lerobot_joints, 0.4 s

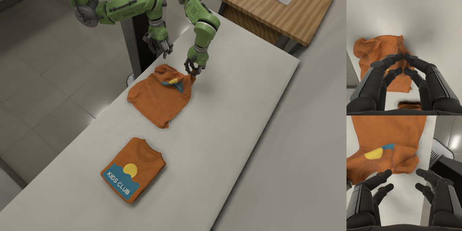R joints -63 -39 39 118 123 136 -26, 221 26 960, 17 12 -98, -79 -57 -21, 51, tips 19 -34 146, 18 33 146, -18 34 146, -18 -34 146. L joints -9 -44 73 81 126 140 -9, 372 150 957, 1 0 -100, 81 58 0, 0, tips 19 6 148, 18 -10 148, -18 -10 148, -18 6 148. Torso joints 808. Base. Camera 810 -150 1622, -33 18 -93, 30 95 8
{"right_j1.pos": -63.2, "right_j2.pos": -39.3, "right_j3.pos": 39.1, "right_j4.pos": 117.9, "right_j5.pos": 122.9, "right_j6.pos": 136.2, "right_j7.pos": -26.1, "right_grip.pos": 40, "right_thumb_x.pos": 18.6, "right_thumb_y.pos": -33.6, "right_thumb_z.pos": 146.3, "right_index_x.pos": 18.4, "right_index_y.pos": 33.4, "right_index_z.pos": 146.4, "right_middle_x.pos": -18.4, "right_middle_y.pos": 33.7, "right_middle_z.pos": 146.5, "right_ring_x.pos": -18.4, "right_ring_y.pos": -33.6, "right_ring_z.pos": 146.5, "left_j1.pos": -9.3, "left_j2.pos": -44.4, "left_j3.pos": 72.6, "left_j4.pos": 80.9, "left_j5.pos": 126.3, "left_j6.pos": 139.7, "left_j7.pos": -8.7, "left_grip.pos": 0, "left_thumb_x.pos": 18.6, "left_thumb_y.pos": 5.9, "left_thumb_z.pos": 147.6, "left_index_x.pos": 18.4, "left_index_y.pos": -9.5, "left_index_z.pos": 147.9, "left_middle_x.pos": -18.4, "left_middle_y.pos": -10.2, "left_middle_z.pos": 147.7, "left_ring_x.pos": -18.4, "left_ring_y.pos": 5.9, "left_ring_z.pos": 148.2, "t1.pos": 808.0, "forward.pos": 0.0, "left.pos": 0.0, "turn_left.pos": 0.0}

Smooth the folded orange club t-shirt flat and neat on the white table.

{"right_j1.pos": -63.2, "right_j2.pos": -40.3, "right_j3.pos": 42.1, "right_j4.pos": 117.6, "right_j5.pos": 120.5, "right_j6.pos": 139.4, "right_j7.pos": -28.7, "right_grip.pos": 40, "right_thumb_x.pos": 18.7, "right_thumb_y.pos": -33.6, "right_thumb_z.pos": 146.4, "right_index_x.pos": 18.4, "right_index_y.pos": 33.1, "right_index_z.pos": 146.5, "right_middle_x.pos": -18.4, "right_middle_y.pos": 33.8, "right_middle_z.pos": 146.4, "right_ring_x.pos": -18.4, "right_ring_y.pos": -32.7, "right_ring_z.pos": 146.5, "left_j1.pos": -9.3, "left_j2.pos": -44.4, "left_j3.pos": 72.6, "left_j4.pos": 80.9, "left_j5.pos": 126.3, "left_j6.pos": 139.7, "left_j7.pos": -8.7, "left_grip.pos": 0, "left_thumb_x.pos": 18.7, "left_thumb_y.pos": -23.0, "left_thumb_z.pos": 128.5, "left_index_x.pos": 18.4, "left_index_y.pos": 32.2, "left_index_z.pos": 119.4, "left_middle_x.pos": -18.4, "left_middle_y.pos": 30.9, "left_middle_z.pos": 120.0, "left_ring_x.pos": -18.4, "left_ring_y.pos": -35.8, "left_ring_z.pos": 118.2, "t1.pos": 808.0, "forward.pos": 0.0, "left.pos": 0.1, "turn_left.pos": 0.0}
